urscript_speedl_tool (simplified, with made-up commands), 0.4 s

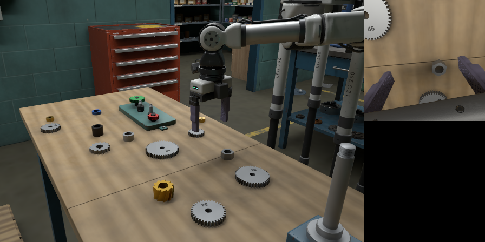R 78 317 775, 0 100 0, 76 0 65, 100. Base. Camera 416, 0 38 93, 100 0 0

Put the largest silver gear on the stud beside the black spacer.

speedl(in_tool([-0.261, -0.017, 0.024, 0.00, 0.00, 0.00]), a=5)
rq_move(22)
set_base([0.000, 0.000, 0.000])
